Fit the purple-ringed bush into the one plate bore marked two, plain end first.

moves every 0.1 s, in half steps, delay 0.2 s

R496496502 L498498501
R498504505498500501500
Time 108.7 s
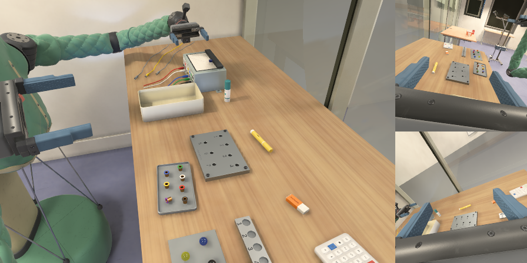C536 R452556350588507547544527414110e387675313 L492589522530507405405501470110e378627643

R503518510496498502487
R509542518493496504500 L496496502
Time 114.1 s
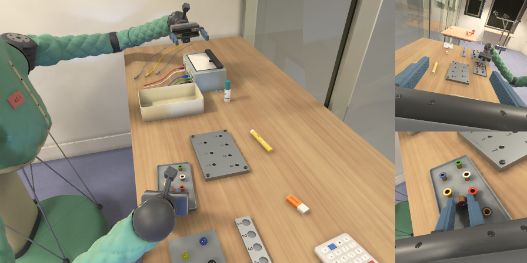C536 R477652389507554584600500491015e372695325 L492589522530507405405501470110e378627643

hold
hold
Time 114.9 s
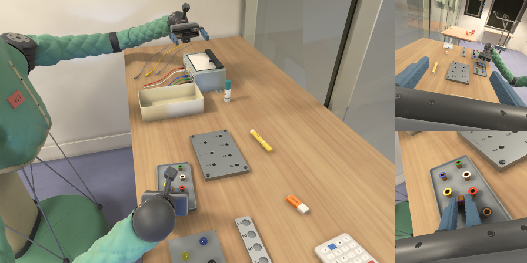C536 R477652389507554584600500491015e372695325 L492589522530507405405501470110e378627643

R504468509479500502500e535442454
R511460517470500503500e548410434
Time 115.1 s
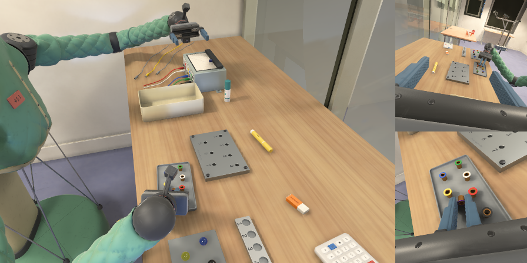C536 R477651389507557582600500491015e374693323 L492589522530507405405501470110e378627643

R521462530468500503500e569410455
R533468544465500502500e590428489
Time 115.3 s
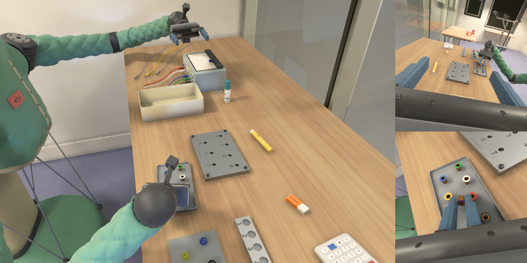C536 R478648390507564577600500491015e376689320 L492589522530507405405501470110e378627643

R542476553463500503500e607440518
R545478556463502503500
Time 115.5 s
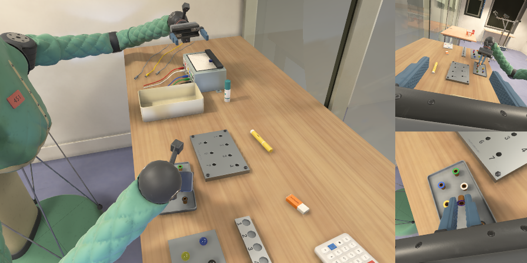C536 R482644396505575566600500492015e388675314 L492589522530507405405501470110e378627643

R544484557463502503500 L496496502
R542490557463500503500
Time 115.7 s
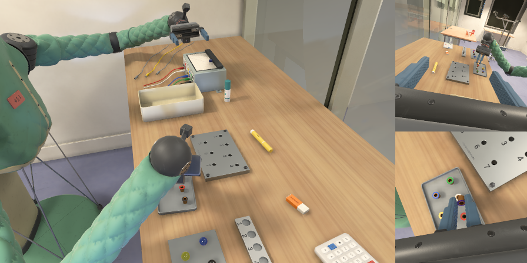C536 R487642402504584554600500491015e399669317 L492589522530507405405501470110e378627643

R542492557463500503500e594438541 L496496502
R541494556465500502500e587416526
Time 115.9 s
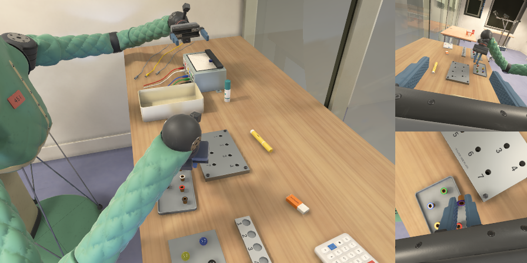C536 R491641406504589545600500491015e404666319 L492589522530507405405501470110e378627643

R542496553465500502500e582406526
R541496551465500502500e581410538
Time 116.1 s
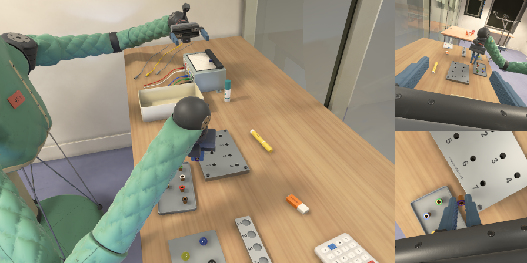C536 R496641413502595532600501491015e414660323 L492589522530507405405501470110e378627643

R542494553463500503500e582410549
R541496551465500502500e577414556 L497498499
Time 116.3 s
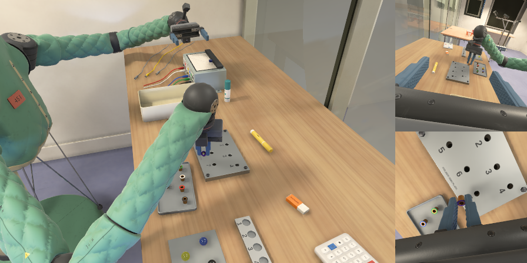C536 R500641419501598519600501491015e423649325 L492589522530507405405501470110e378627643

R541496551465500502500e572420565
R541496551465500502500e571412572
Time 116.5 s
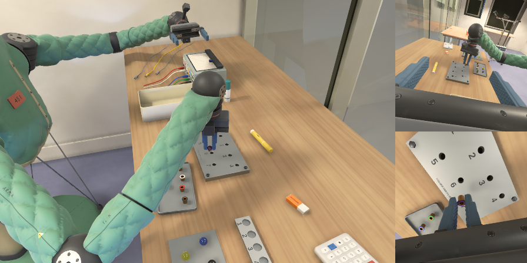C536 R506641426500600502600500491015e435634333 L492589522530507405405501470110e378627643

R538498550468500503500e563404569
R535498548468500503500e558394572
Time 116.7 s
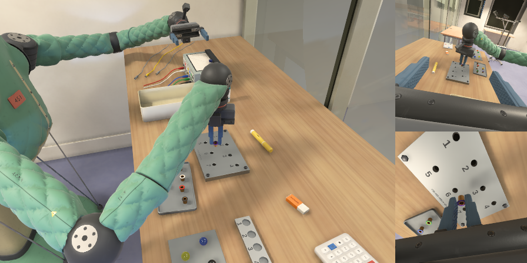C536 R511641432499599488600500491015e443625340 L492589522530507405405501470110e378627643

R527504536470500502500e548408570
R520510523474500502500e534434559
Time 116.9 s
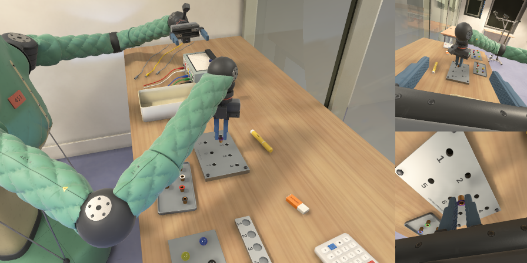C536 R515641437497597476600501491015e449613347 L492589522530507405405501470110e378627643

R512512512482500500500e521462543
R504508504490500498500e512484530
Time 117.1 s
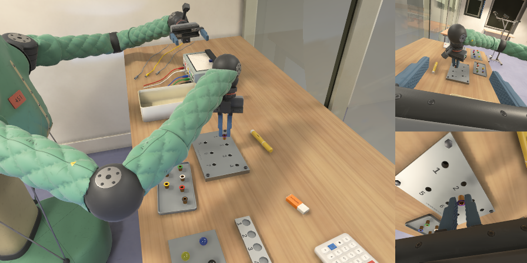C536 R518643440496594465600501491015e452604352 L492589522530507405405501470110e378627643

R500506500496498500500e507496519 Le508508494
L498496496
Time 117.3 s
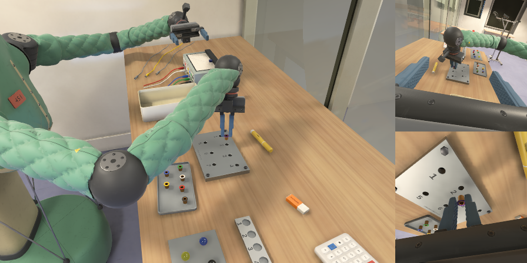C536 R519644441497592461600500490015e453602355 L492589522530507405405501470110e377626643

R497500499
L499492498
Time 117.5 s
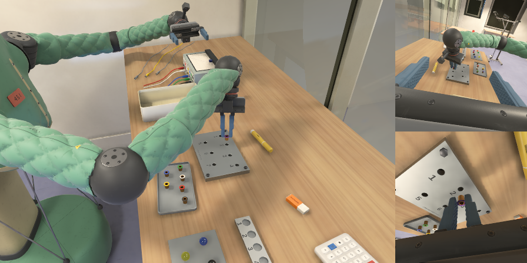C536 R519645441497592460600500491015e453601355 L491590522530507405405501470110e378627643

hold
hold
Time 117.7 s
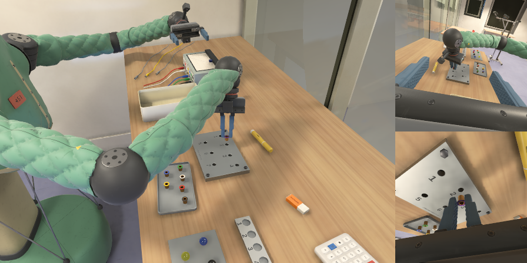C536 R519644441497592461600500491015e454601355 L492589522530507405405501470110e378627643

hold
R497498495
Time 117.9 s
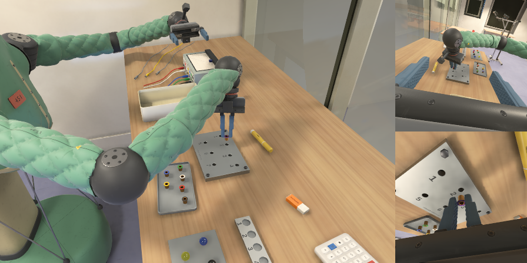C536 R519644441497592461600500491015e454601355 L492589522530507405405501470110e378627643

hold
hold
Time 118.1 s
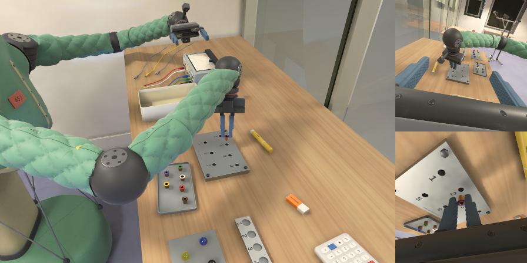C536 R519644441497592461600500491015e453601355 L492589522530507405405501470110e378627643

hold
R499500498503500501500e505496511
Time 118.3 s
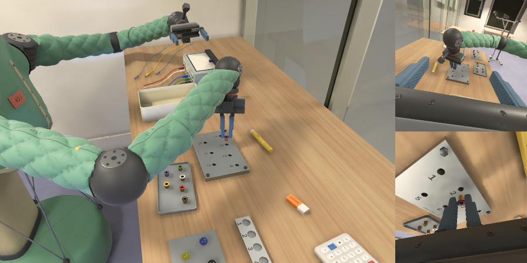C536 R519645440497592461600500491015e453601355 L492589522530507405405501470110e378627643

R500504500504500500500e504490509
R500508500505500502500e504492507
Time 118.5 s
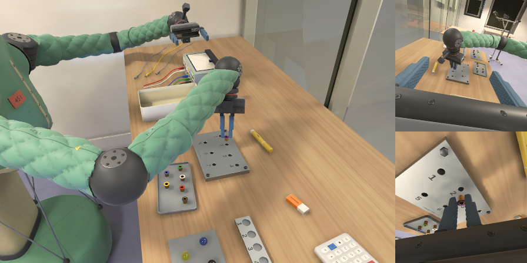C536 R519645440496592461600500491015e453600354 L492589522530507405405501470110e378627643

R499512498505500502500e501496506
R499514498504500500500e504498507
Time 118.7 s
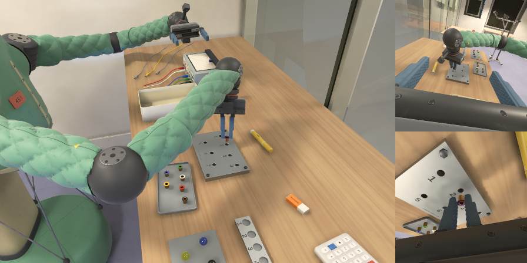C536 R519646441496593463600501491015e453598354 L492589522530507405405501470110e378627643

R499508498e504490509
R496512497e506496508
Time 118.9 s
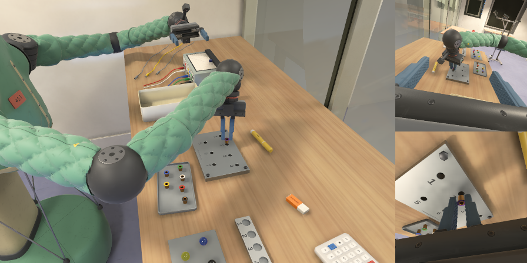C536 R519647441496593464600501491015e453597353 L492589522530507405405501470110e378626643

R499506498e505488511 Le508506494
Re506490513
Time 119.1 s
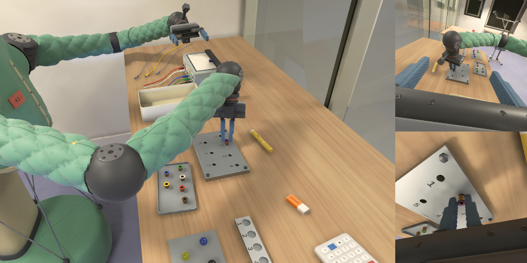C536 R519649441496593464600501492015e453597353 L492589522530507405405501470110e378627643

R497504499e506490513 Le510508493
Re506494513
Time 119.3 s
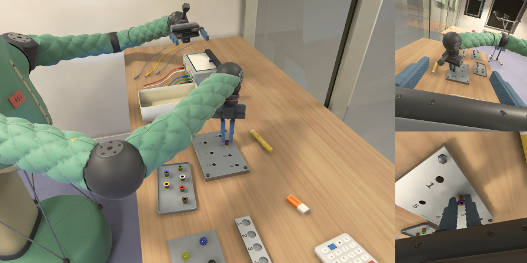C536 R519650441496593464600501492015e453595353 L492589522530507405405501470110e378627643

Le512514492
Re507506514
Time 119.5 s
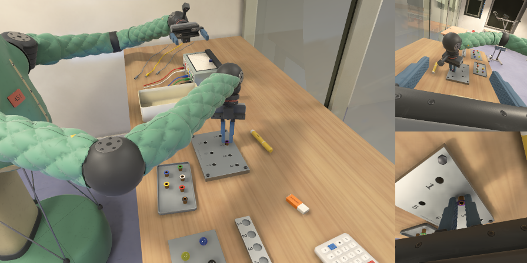C536 R519651441496593464600501492015e453593353 L492590522530507405405501470110e377626643

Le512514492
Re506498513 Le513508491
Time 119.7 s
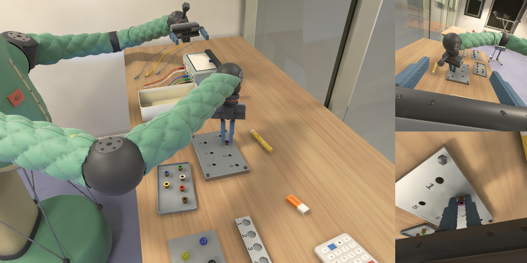C536 R519650441496593465600501491015e453593353 L491590522530507405405501470110e377626643

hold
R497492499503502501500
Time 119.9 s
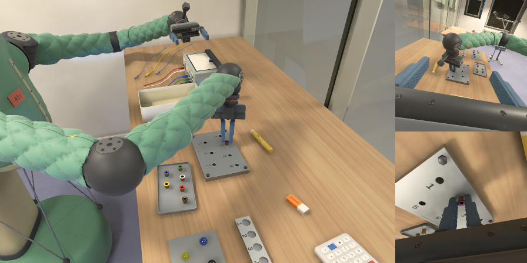C536 R519651441496593464600501492015e453593353 L492590522530507405405501470110e378627643

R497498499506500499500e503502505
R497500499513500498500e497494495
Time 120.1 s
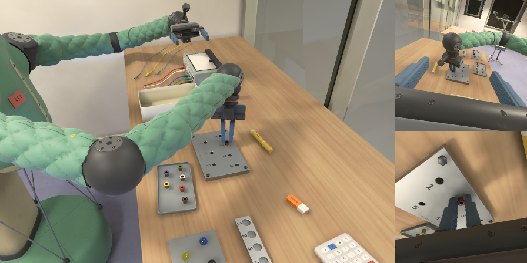C536 R519650441496594465600501491015e453592353 L492589522530507405405501470110e378627643

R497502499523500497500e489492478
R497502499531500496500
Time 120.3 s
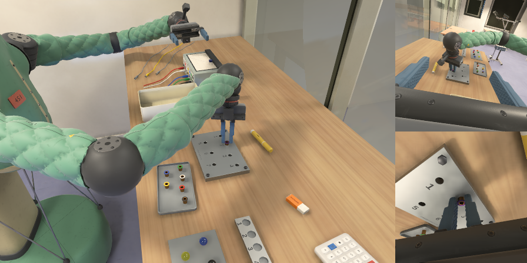C536 R519650441496594467600501491015e452592352 L492589522530507405405501470110e378627643

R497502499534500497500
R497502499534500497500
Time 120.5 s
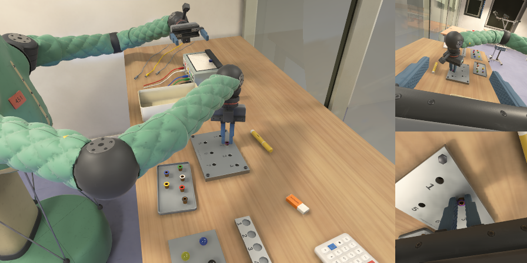C536 R519651441498598480600500491015e449591346 L492589522530507405405501470110e378628643

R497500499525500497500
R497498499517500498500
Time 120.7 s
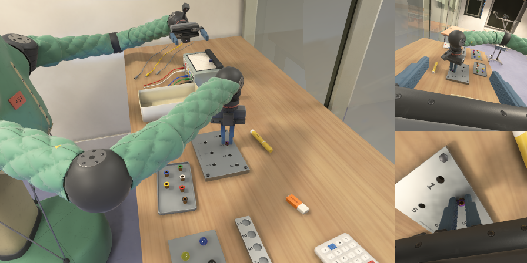C536 R519651441499600493600500491015e447594341 L492589522530507405405501470110e378627643

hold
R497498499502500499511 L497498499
